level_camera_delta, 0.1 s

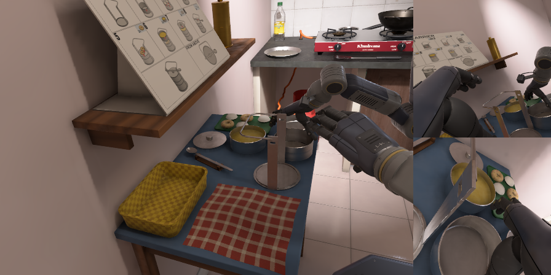R 238 515 868, 0 100 0, -68 0 73, 96, tips 15 -35 107, 21 129 108, 4 129 109, -13 130 105, -30 122 87. L 231 318 491, -5 64 77, 40 72 -57, 96, tips 15 12 123, 21 -106 124, 4 -106 125, -13 -107 122, -28 -104 102. Base. Camera 590, -5 50 87, 99 10 0

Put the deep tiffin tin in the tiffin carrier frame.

R500501500500499500500t500500500i500499500m500500500r500500500l500502498 L500500500500500500500 B500500500
